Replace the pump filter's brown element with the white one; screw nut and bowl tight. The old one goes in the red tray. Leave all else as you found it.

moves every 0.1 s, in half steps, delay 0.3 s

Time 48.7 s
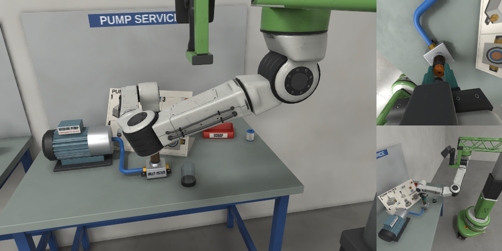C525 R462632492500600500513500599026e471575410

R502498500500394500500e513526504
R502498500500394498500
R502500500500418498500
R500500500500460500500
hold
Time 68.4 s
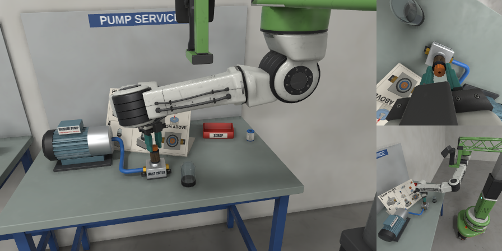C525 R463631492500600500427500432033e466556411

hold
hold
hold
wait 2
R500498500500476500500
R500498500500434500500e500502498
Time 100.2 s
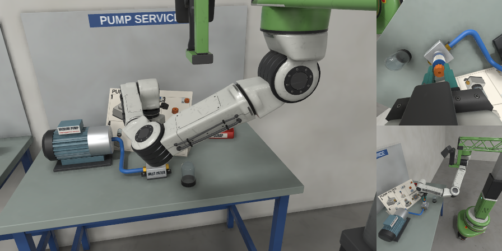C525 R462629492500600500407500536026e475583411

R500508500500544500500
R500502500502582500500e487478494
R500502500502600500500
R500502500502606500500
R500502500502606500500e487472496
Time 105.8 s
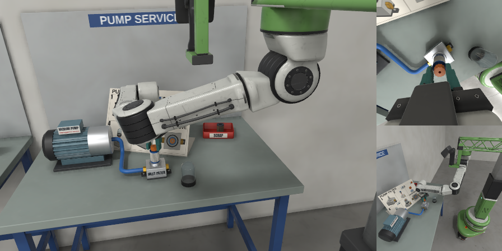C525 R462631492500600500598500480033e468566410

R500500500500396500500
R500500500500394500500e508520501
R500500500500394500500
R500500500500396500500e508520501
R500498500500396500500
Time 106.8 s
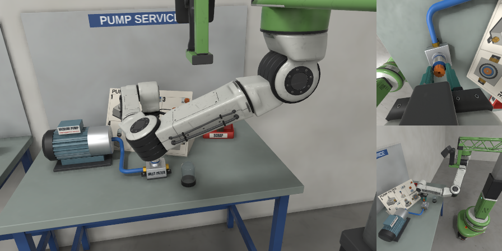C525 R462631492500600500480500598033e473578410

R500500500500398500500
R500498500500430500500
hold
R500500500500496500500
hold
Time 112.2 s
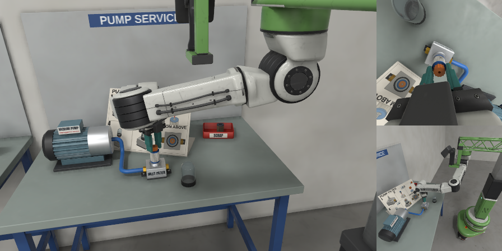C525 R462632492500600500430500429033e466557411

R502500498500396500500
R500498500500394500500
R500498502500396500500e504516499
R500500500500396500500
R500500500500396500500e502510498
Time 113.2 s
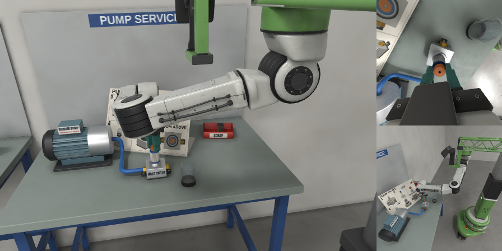C525 R462632492500600500570500429033e467562410

R500500498498394500500e506518501
R500500500500394500500
R500500500500396500500
R502498500500396500500e507518497
R500498500500396500500
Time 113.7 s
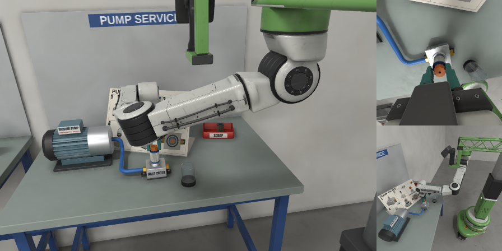C525 R462632492500600500598500520033e469567410

R500498500500396500500
R500502500500394500500e510524500
R500500498500394500500
R500500498500396500500
R500500500500396500500e511524504
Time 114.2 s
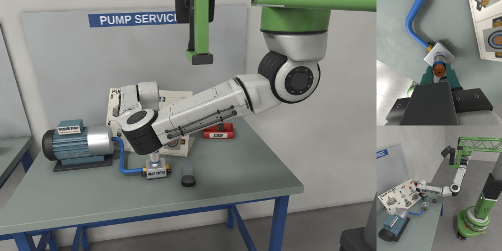C525 R462632492500600500538500592033e471574410

R502498500500396500500
R500498500500394500500
R500500500500394500500e513526506
R500500500500412500500
R502500500500452500500
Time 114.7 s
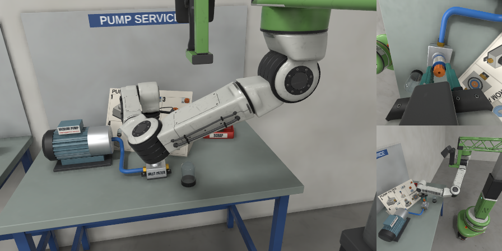C525 R462631492500600500444500583033e474580410

hold
hold
hold
hold
R500498500500500500467
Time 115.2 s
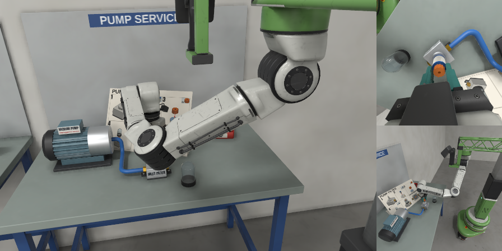C525 R462632492500600500407500536033e477585411

hold
hold
hold
hold
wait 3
R500500500500518500500
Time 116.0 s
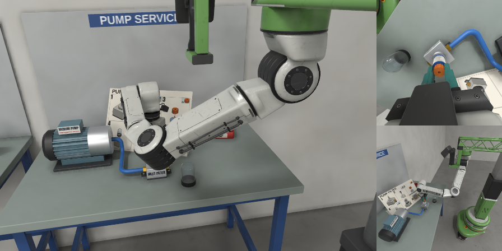C525 R463632492500600500407500536027e477585411

R500500500500558500500
R500500500500590500500e485472493
R500500500500602500500
R500500500500604500500
R500500500500604500500e485470493
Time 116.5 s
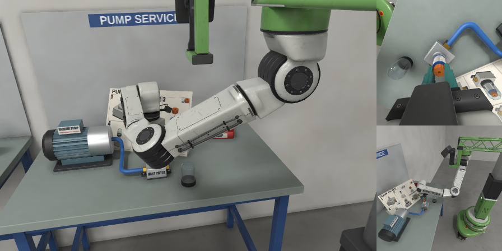C525 R463632492500600500421500561026e476584411

R500500500500606500500
R500500500500606500500
R500500500502604500500e490476498
R500500500502604500500
R500500500502606500500
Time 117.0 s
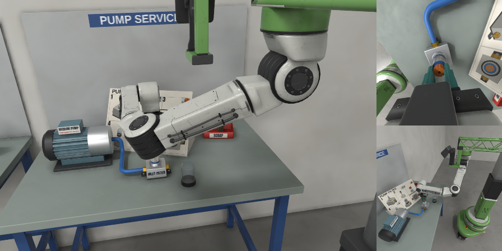C525 R463632492500600500506500600026e472576410

R500500500502606500500e490474498
R500500500502604500500
R500500500500604500500
R500500500500604500500
R500500500500606500500e494478501
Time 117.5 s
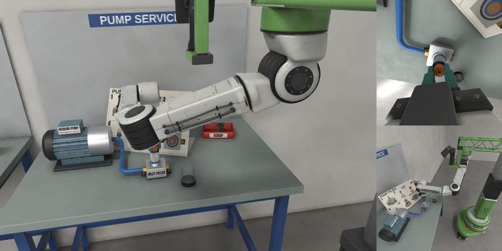C525 R463632492500600500587500550026e469570410

R500500500500606500500
R500500500500604500500
R500500500500604500500e494480499
R500500500500606500500
R500500500500606500500
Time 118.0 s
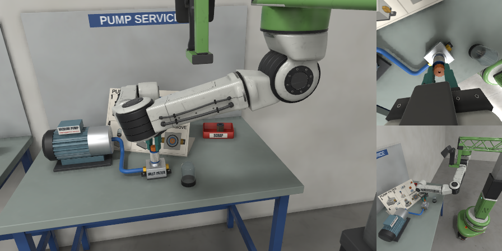C525 R463632492500600500590500456026e468564410

R500500500500604500500
R500500500500604500500e496482501
R500500500500606500500
R500500500500606500500
R500500500500604500500e498488502
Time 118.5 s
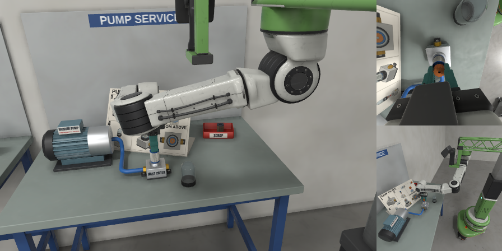C525 R462632492500600500513500401026e467560410

R500500500500588500500
R500500500500548500500
hold
R500500500500502500500
hold
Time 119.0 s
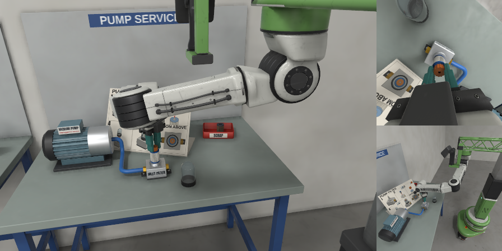C525 R463632492500600500432500427026e466557411

hold
R500500500500500500515
R500500500500500500507
hold
hold
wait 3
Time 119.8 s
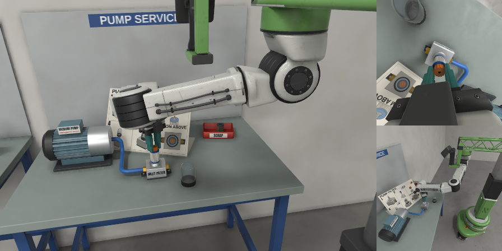C525 R462632492500600500430500429032e466557411

hold
R500500500500484500500
R500500500500444500500e500502498
R500500498500410500500
R500498498500396500500
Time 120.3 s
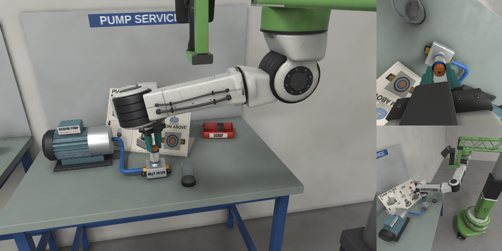C525 R462632492500600500430500429033e466557411

R500498500500394500500e502510498
R500498502500396500500
R502500500500396500500
R502500498500394500500e504516499
R500500500500394500500
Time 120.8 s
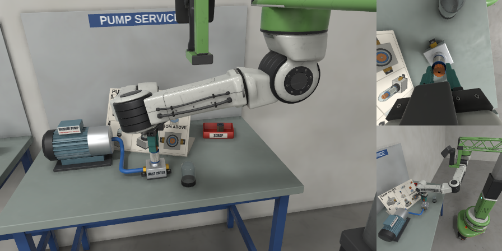C525 R462632492500600500500500400033e466559410

R500500500500396500500
R500500500500396500500e504516501
R500498500500396500500
R500500500500396500500e504514501
R500500500500394500500
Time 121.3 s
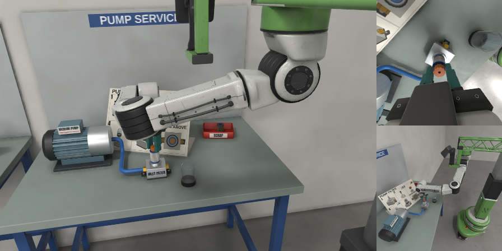C525 R463632492500600500583500444033e468564410

R500498500500394500500
R500500498500396498500e506520499
R500500500500396498500
R500500500500394500500
R502500500500396500500e508520499
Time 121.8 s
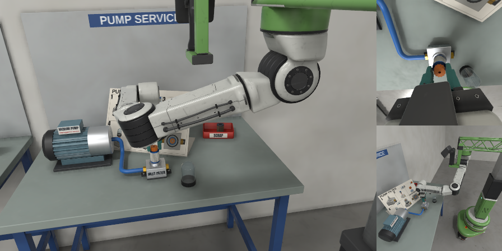C525 R462632492500600500592500538033e469569410

R500500498498396500500
R498498500500394500500
R500500500500394500500e512526502
R500498500500396500500
R502500500500396500500
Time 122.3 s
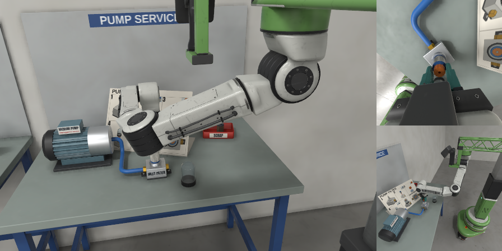C525 R462632492500600500520500598033e471574410

R502500500500396500500e511526504
R500500500500396500500
R500498500500412500500
R500500500500452500500
R500500500500486500500
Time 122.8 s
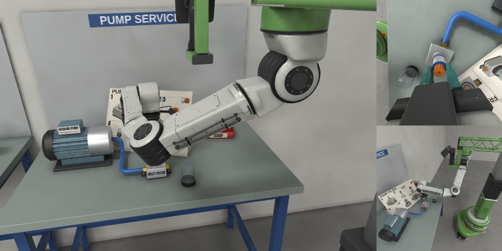C525 R463632492500600500429500570033e475582410

hold
hold
hold
hold
R502500498
hold
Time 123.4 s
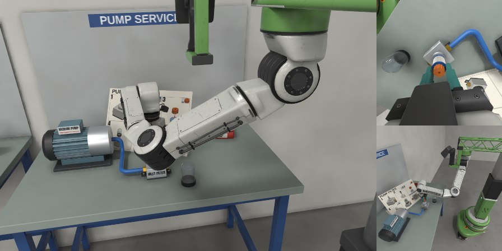C525 R462632492500600500407500536033e477585411

hold
hold
R500498500500500500467
hold
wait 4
R502500500500516500500e494488499
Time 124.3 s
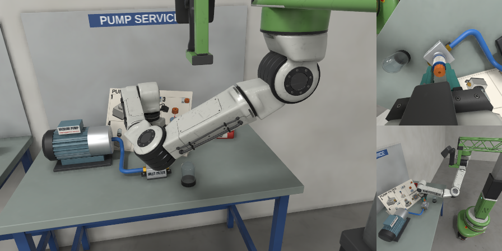C525 R463632492500600500407500536028e477585411

R502500500500556500500
R500500500500590500500
R500500500500602500500e485472495
R500500500500604500500
R502500500500606500500e486470498
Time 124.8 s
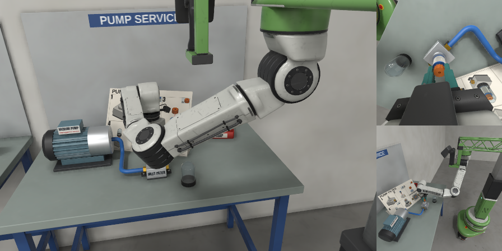C525 R463632492500600500415500553026e476583411

R502500500500606500500
R502500500500604500500
R502500500500604500500e488472498
R502500500500606500500
R502500500502606500500
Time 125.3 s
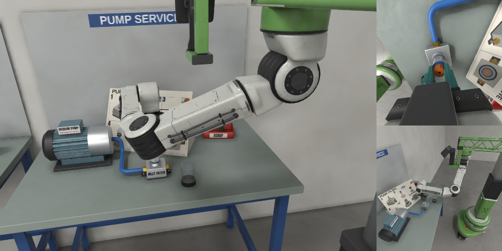C525 R462632492500600500496500600026e472576410

R502500498502604500500
R502500498500604500500e492476499
R502500498500606500500
R502500498500606500500
R502500498500604500500e494480501
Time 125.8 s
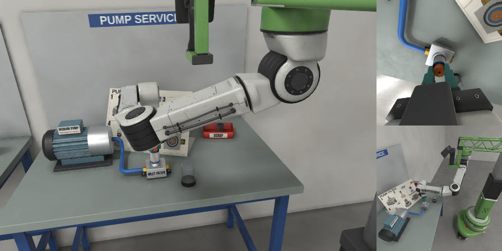C525 R462632492500600500581500558026e470570410

R502500498500604500500
R500500498500606500500
R500500498500606500500e494480499
R500500498500604500500
R500500500500604500500
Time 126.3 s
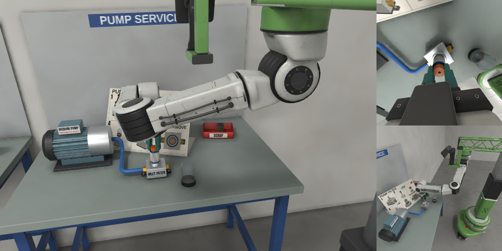C525 R463632492500600500594500465026e468564410

R500500500500606500500
R500500500500606500500e496482499
R500500500500604500500
R500500500500604500500
R500500500500606500500e498488500
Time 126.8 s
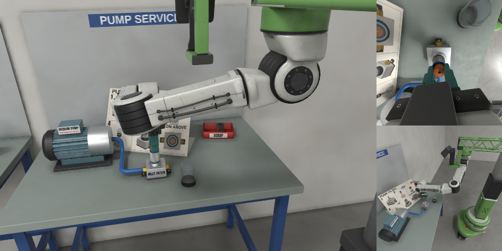C525 R463632492500600500522500402026e467560411

R500500500500590500500
R500500500500548500500
hold
hold
R500500500500500500514
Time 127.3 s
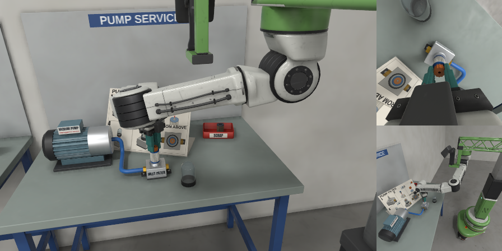C525 R463632492500600500434500425026e466556411

R500500500500500500507
hold
hold
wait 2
R500500500500498500500
R500500500500464500500
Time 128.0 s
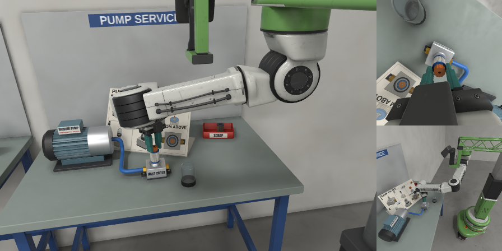C525 R463632492500600500430500429033e466556411

R502498500500422500500e501504496
R500498498500402500500
R500500498500396500500
R500500500500394500500e503512496
R500498502500396500500
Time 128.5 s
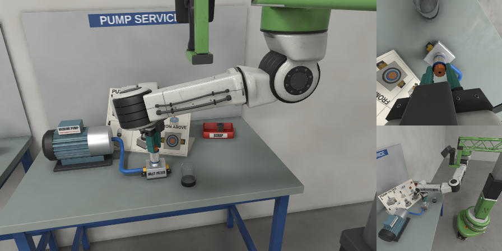C525 R463632492500600500461500408033e466557411

R500500500500396500500
R502500498500396500500e504516499
R502498500500396500500
R500500500500394500500e504514503
R500502500500394500500
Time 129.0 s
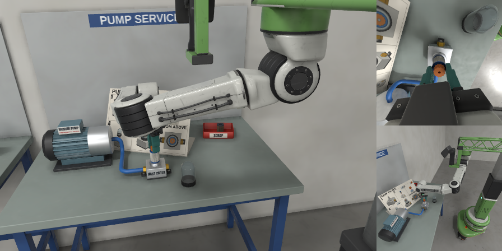C525 R463632492500600500555500417033e467561410

R500498500500396500500e504514499
R500498500500396500500
R500500500500394500500
R500500500500394500500e506520499
R500500498500396500500
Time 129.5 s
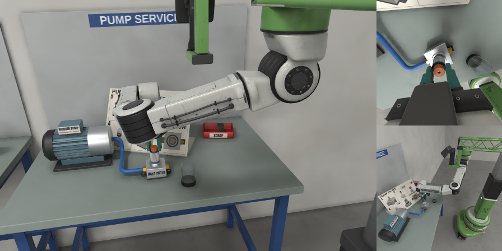C525 R463632492500600500600500499033e468565410

R500500500500396500500e506518501
R500500500500396498500
R500498500500396498500
R500500498500394500500e510522502
R500500500500394500500
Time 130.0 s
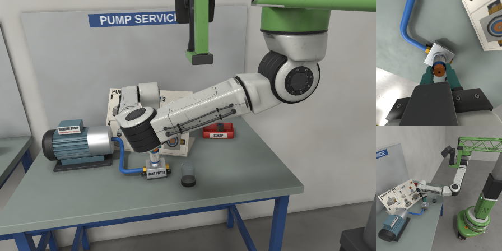C525 R463632492500600500556500583033e470571409

R500500500500396500500
R500500500500396500500e510524504
R502498500500396500500
R500498500500396500500
R500500500500398500500e513524506
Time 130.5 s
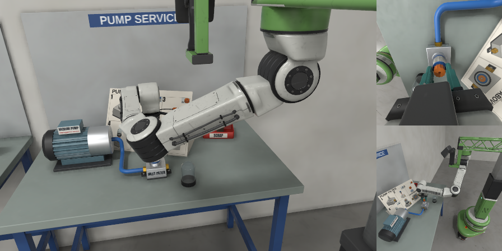C525 R463632492500600500462500592033e473578410

R502500500500430500500
R500498500500472500500
hold
R500500500
R502500500500500500467
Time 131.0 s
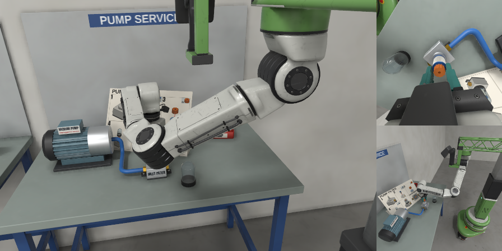C525 R463632492500600500407500537033e476584411

hold
hold
hold
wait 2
R500500498500504500500
R500500498500538500500
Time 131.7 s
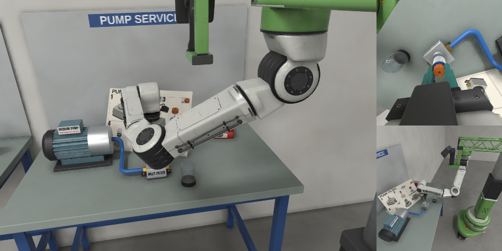C525 R463632492500600500407500536027e476584411

R500500498500582500500e489476496
R500500500500604500500
R500500500500610500500
R500500500500610500500e484468497
R500500500500610500500
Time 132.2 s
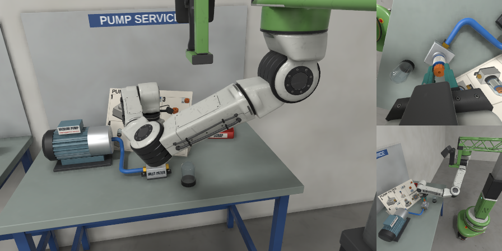C525 R463632492500600500428500570026e475582410

R500500500500612500500
R500500500500612502500e488472498
R500500500500610502500
R500500500500610500500
R500500500500610500500e490474498
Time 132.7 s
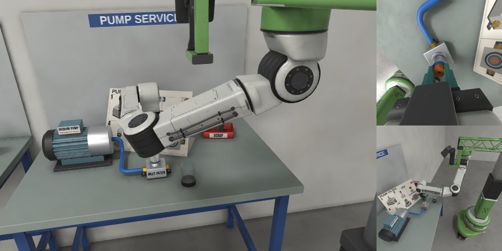C525 R463632492500600500524500597026e472575410

R500500500500612500500
R500500500500612500500
R500500500500610500500e494478501
R502500500500610500500
R502500500500612500500
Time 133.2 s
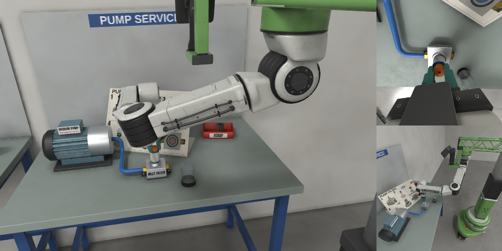C525 R463632492500600500596500529026e469568410

R502500500502612500500e494480501
R502500500502610500500
R502500500500610500500
R502500500500612500500
R502500500500612500500e496482501
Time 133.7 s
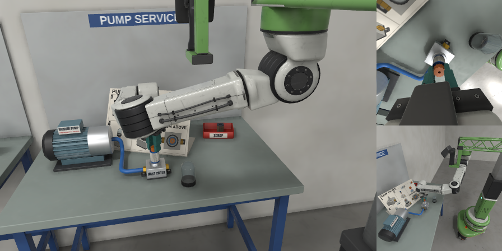C525 R462632492500600500574500432026e467562410

R502500500500610500500
R502500500500596500500
R502500500500580500500
R500500500500566500500e498490500
R500500500502554500500
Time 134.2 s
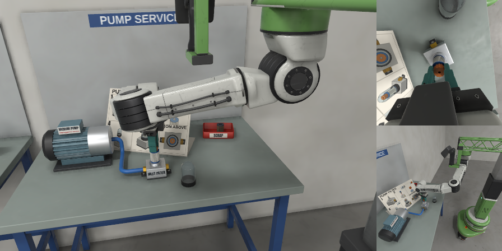C525 R462632492500600500481500402026e466558411

R500500500502536500500
R500500500500522500500
R500500500500514500500
R500500500500512500500
R500500500500512500500
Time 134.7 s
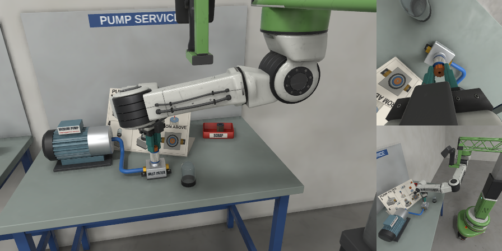C525 R463632492500600500438500422026e466557411

R500500500500512500500
hold
R502500500500506500500
hold
hold
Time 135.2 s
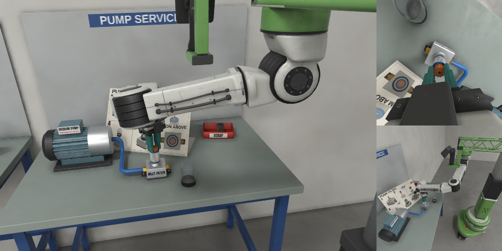C525 R463632492500600500432500427026e466557411

R500500500500504500540
R500500500500502500540
R500500500500502500540
R500500500500502500540
R500500500500502500540
R500498500500502500540
R500498500500500500536
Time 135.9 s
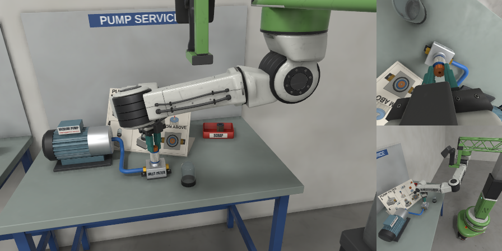C525 R463632492500600500431500428026e466557411

hold
hold
hold
hold
hold
